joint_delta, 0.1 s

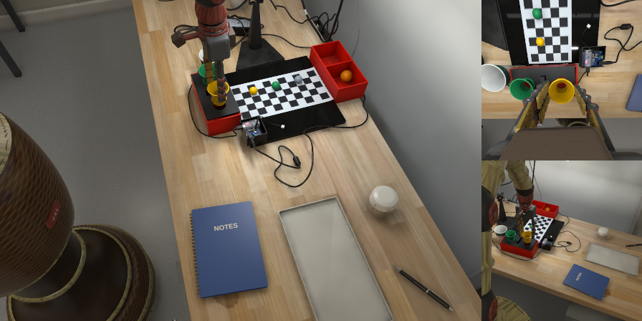R joints -36 29 32 80 0 39 13, 538 362 137, 0 0 -100, 38 -92 0, 54. Torso joints 262. Base. Camera 665 -321 836, -6 55 -83, 100 9 -1

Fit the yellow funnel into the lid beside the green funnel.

R500510505496500488500498
